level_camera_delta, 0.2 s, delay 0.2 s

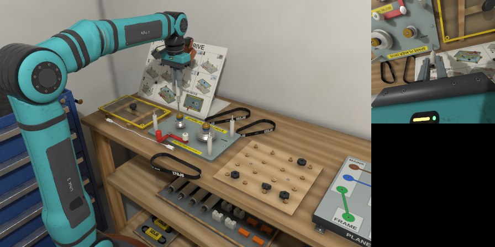R -53 451 1068, 0 100 0, -76 0 64, 15. Camera 612, -2 51 86, 100 5 0

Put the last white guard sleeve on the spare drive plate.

R499515499500500500485
